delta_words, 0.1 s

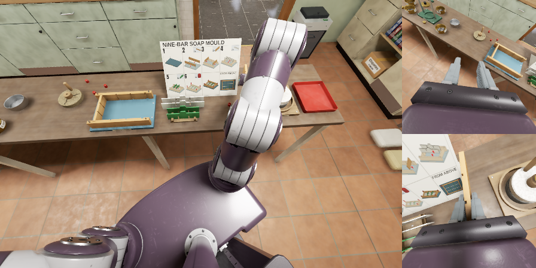R 222 593 606, 7 74 67, 99 1 -11, 15. L -611 384 122, -41 56 72, 87 1 49, 39. Base. Camera 775, 0 88 47, 100 0 0

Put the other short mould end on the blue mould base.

R left 59 up 2 near 19 tipnear 4 ccw 2 close 15 L right 0 tipaway 0 B500500500
